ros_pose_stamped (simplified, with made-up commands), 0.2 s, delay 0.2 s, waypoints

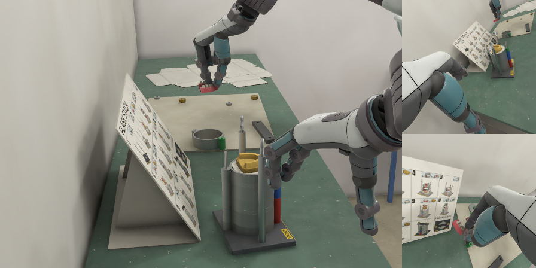R 661 -161 256, 3 -3 -100, 75 -66 4, 0, tips 22 45 153, 25 70 155, 9 56 80. L 551 501 262, 3 -23 -97, -66 73 -19, 119, tips 22 14 152, 30 -130 154, 6 -130 154. Base. Camera 734 1163 620, -3 -93 -36, -100 4 -4
right_pose: {position: {x: 0.6610, y: -0.1607, z: 0.2558}, orientation: {x: 0.910, y: 0.414, z: 0.005, w: 0.018}}
right_gripper: {position: 0.0000}
right_thumb: {thumb_x: 0.0220, thumb_y: 0.0453, thumb_z: 0.1533}
right_index: {index_x: 0.0246, index_y: 0.0701, index_z: 0.1553}
right_middle: {middle_x: 0.0088, middle_y: 0.0555, middle_z: 0.0797}
left_pose: {position: {x: 0.5513, y: 0.5013, z: 0.2624}, orientation: {x: 0.350, y: -0.930, z: 0.111, w: 0.028}}
left_gripper: {position: 0.1190}
left_thumb: {thumb_x: 0.0215, thumb_y: 0.0136, thumb_z: 0.1519}
left_index: {index_x: 0.0299, index_y: -0.1296, index_z: 0.1536}
left_middle: {middle_x: 0.0058, middle_y: -0.1301, middle_z: 0.1545}
base: {forward: 0.0000, left: 0.0000, turn_left: 0.000}

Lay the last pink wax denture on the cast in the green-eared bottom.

right_pose: {position: {x: 0.6281, y: -0.0171, z: 0.2871}, orientation: {x: 0.878, y: 0.479, z: 0.004, w: 0.017}}
right_thumb: {thumb_x: 0.0235, thumb_y: 0.0507, thumb_z: 0.1520}
right_index: {index_x: 0.0254, index_y: 0.0656, index_z: 0.1538}
right_middle: {middle_x: 0.0088, middle_y: 0.0556, middle_z: 0.0808}
left_pose: {position: {x: 0.5514, y: 0.5014, z: 0.2614}, orientation: {x: 0.352, y: -0.929, z: 0.110, w: 0.027}}
base: {forward: -0.0004, left: -0.0001, turn_left: -0.001}
